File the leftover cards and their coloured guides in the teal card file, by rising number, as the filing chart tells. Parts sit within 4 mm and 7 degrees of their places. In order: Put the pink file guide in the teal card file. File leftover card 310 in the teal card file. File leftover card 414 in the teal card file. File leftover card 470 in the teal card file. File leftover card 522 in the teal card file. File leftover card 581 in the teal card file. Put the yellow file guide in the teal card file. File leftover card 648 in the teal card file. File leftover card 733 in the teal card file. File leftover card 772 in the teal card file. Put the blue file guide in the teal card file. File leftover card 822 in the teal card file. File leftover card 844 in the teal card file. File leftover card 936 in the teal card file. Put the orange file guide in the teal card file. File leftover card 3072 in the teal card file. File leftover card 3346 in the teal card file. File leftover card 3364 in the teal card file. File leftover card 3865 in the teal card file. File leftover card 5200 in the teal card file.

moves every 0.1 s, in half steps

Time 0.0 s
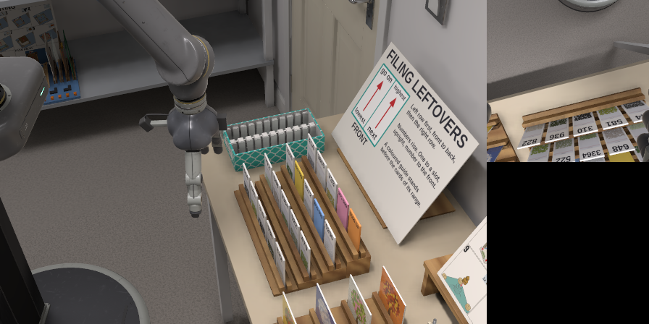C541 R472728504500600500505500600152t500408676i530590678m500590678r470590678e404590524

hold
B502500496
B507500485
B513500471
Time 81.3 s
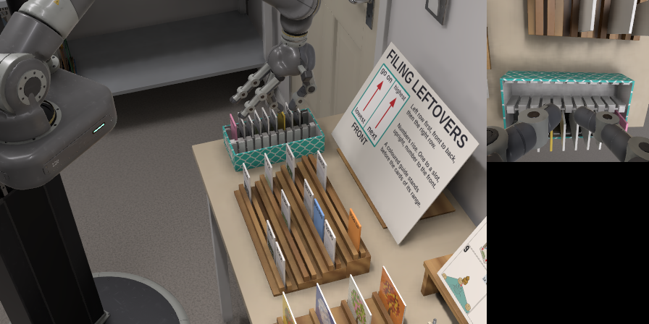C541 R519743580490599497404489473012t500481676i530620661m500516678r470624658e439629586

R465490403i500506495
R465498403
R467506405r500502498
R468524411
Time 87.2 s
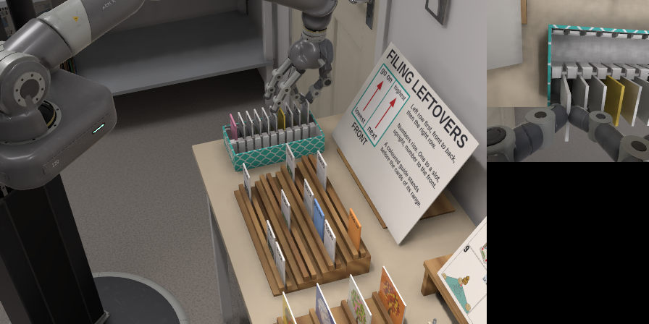C541 R534759609489599496404488473000t500488676i530595677m500510678r470594676e452657587

R502526500
R500512500
hold
hold
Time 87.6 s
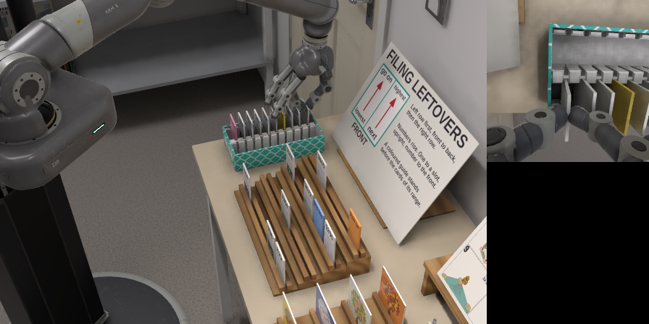C541 R534763609489599496404488473000t500488676i530595677m500510678r470594676e453659586

hold
Rt500505498m500492497
R502498500t500500499m500499500
R502496502t500498500m500501500
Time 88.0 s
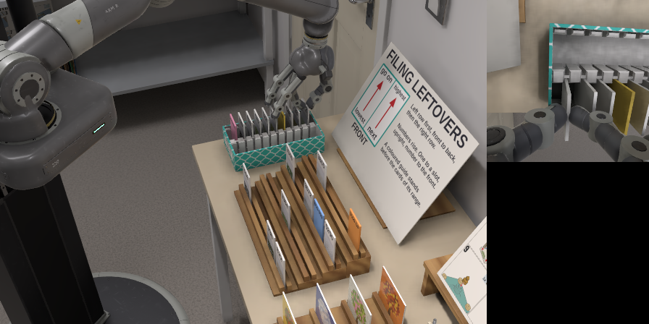C541 R534762609489599496404488473001t500487676i530595677m500511679r470594676e453659586

R502490500t500497500m500503500
R502474498t500496500m500503499
R500456492t500495500i500509496m500505499r500509496
R499442465i500517491r500519490e488458503
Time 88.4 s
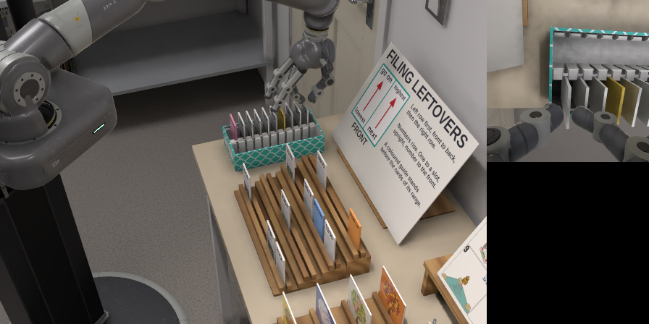C541 R535755608489599496404488473009t500483676i530600675m500515678r470599674e452655586

R501438436i500518489r500520488e489444494
R500452414i500514491r500516489e495440485
R501468400i500512491r500512490e500448480
R502482393i500510492r500509493
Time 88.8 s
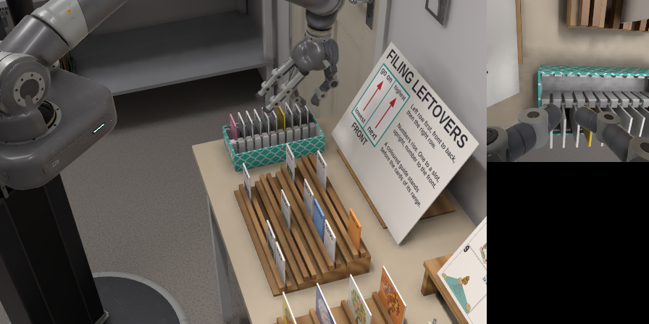C541 R535746588489599497404489473013t500481676i530619662m500517678r470620661e450643584

R499488392
R499492392i500505496r500503498
R501492391i500504496r500501499
R502494393500500500500
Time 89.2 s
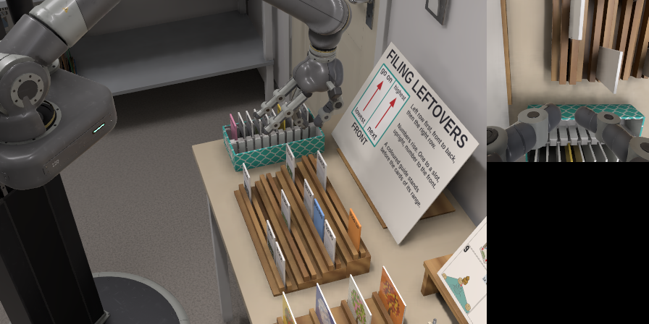C541 R535744564489599497404489473013t500481676i530623658m500517678r470624658e452635577

R502494393
R499494392r500503497
R502492393
R500494394
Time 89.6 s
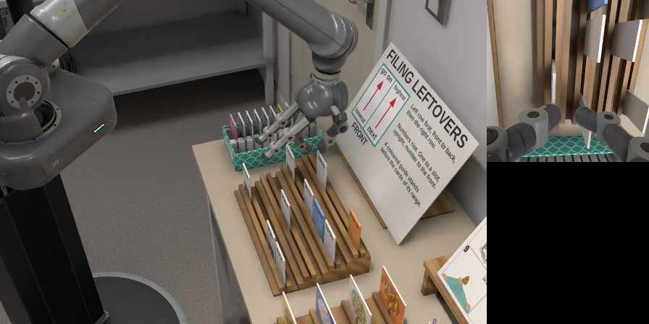C541 R535743540489599497404489473013t500481676i530625657m500517678r470622659e457630568

R499494392
R502494393500500498500
R502496393
R501506400
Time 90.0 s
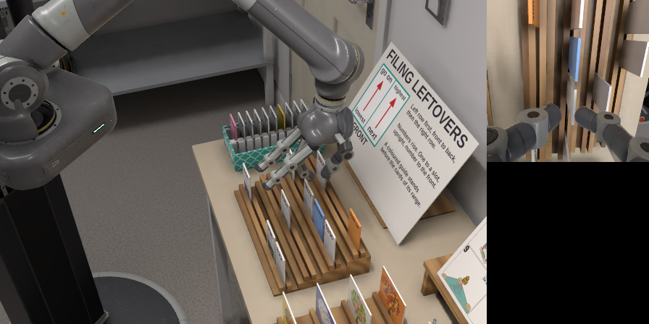C541 R535742516490599497404490473013t500481676i530625657m500517678r470622659e462627557

R499518412
R500538443
R501550475
R501544494e515530503
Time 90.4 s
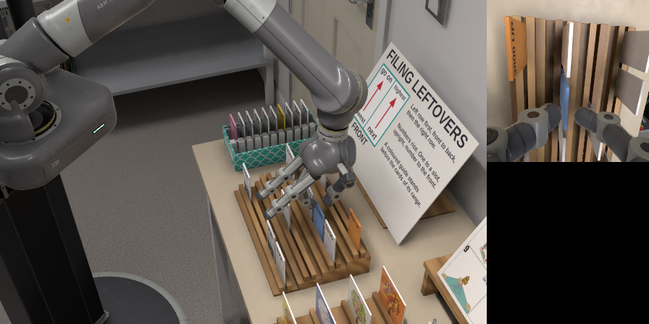C541 R535751505490599497404489473013t500481676i530625657m500517678r470622659e467632550

R500530500
R498514500
hold
R500498500
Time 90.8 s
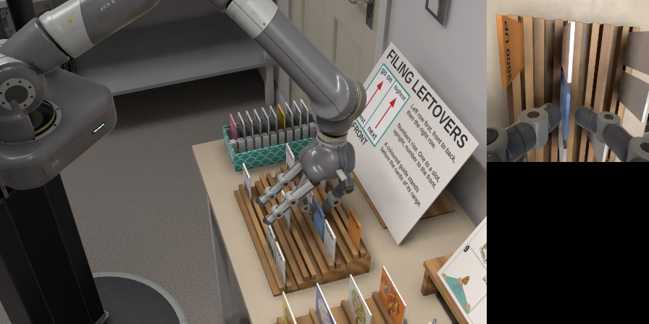C541 R534754505490599497404490473013t500481676i530625657m500517678r470622659e468634551

hold
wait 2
R498502500t500505500m500496500r500502498
R498504502
Rt500505500m500496500
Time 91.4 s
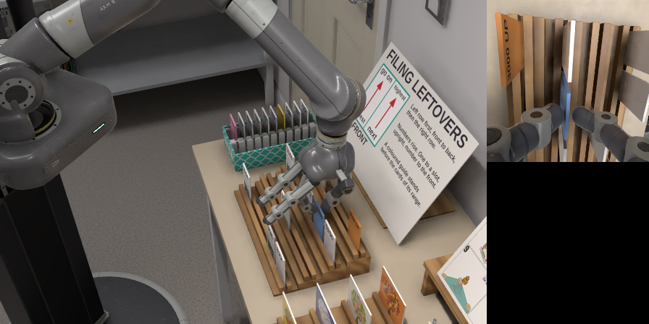C541 R534754505490599497404490473006t500485676i530625657m500514678r470621660e468634551

R500500500500500502500t500505500m500496500r500503497
Rt500505500m500496500
R500498498t500505500m500496500
R500486500t500502499i500499501m500497499
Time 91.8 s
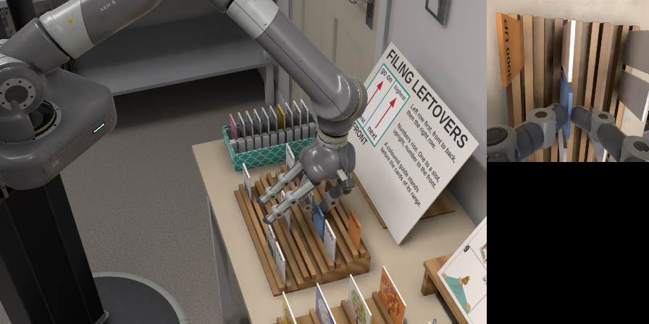C541 R534753505489599497404489473001t500488676i530625657m500512679r470621660e469635551

R500470500t500504497i500495504m500491496r500501499
R500442500t500508496i500493506m500486493r500497503
R498418500i500492506r500493505
R498404500t500509496i500492506m500486494r500492506
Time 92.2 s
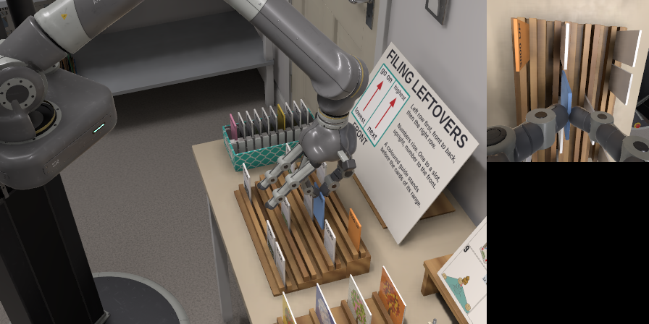C541 R534739505490599497404489473000t500488675i530617663m500511677r470615665e465628551

R497404503i500492506r500492506
R487424523i500492505r500492505
R472446549i500492505
R456472573i500492505
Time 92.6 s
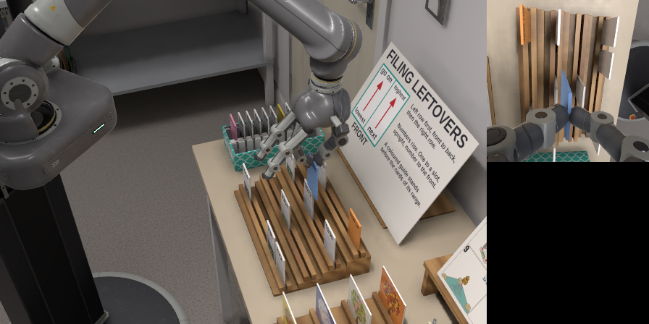C541 R530724513490599497404490473000t500489675i530607669m500511677r470606671e457617553

R447492587i500492505r500494503
R444508592i500492504r500493504
R446514591i500491504r500493504
R446516591
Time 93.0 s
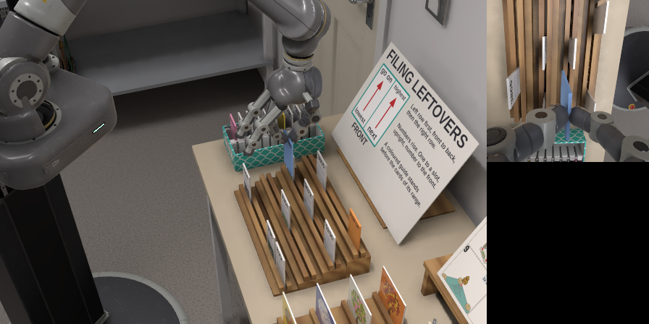C541 R518726534490599497404489473000t500489675i530597675m500511677r470599675e444611564

R446516589
R446516589500500500500
R446518591e446498544
R446518591e448500542
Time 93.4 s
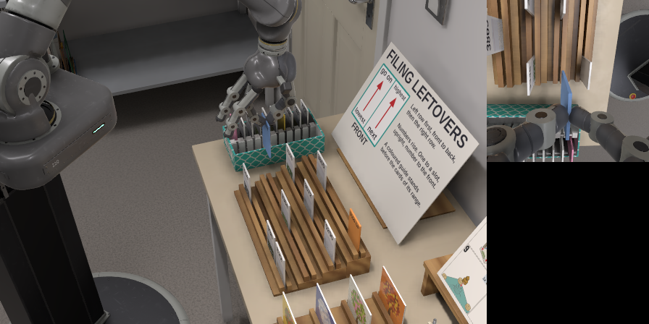C541 R506730554490599497404490473000t500489675i530595675m500511677r470598675e432609574

R446518589e449500538
R446516589
R447518587
R453518578
